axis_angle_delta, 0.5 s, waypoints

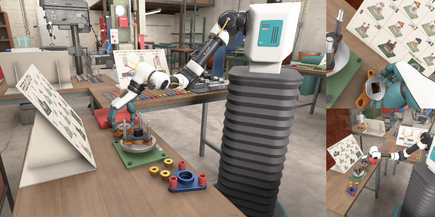R 501 -494 36, 0 0 -100, 76 -65 0, 49, tips 15 14 124, 22 80 126, 4 75 125, -12 72 122, -28 74 109. Base. Camera 1155 -40 373, -87 -37 -33, -40 92 1

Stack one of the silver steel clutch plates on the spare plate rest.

position: 0.0 0.0 -1.0; rotation: -0.21 0.87 0.45 0.3; gripper: 3.4; thumb: 0.0 0.6 -0.1; index: 0.0 -0.4 0.0; middle: 0.0 -0.2 -0.1; ring: 0.0 0.0 0.0; little: 0.0 0.0 0.0
base: 0.0 0.0 0.0
